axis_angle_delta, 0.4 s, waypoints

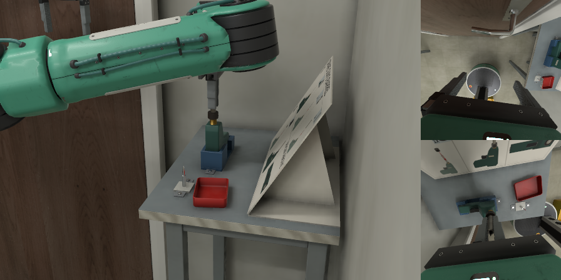R 585 -415 177, 0 0 -100, -99 -16 0, 12. L 555 -20 341, 0 0 -100, 0 -100 0, 110. Base. Camera -422 -826 529, 85 35 -38, 38 -92 -1

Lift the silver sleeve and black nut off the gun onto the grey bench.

right position: 0.6 -0.6 10.1; rotation: -0.87 -0.28 -0.40 0.1; gripper: 0.0
left position: 0.0 0.0 0.0; rotation: 0.46 0.88 -0.04 0.1
base: 0.0 0.0 0.0
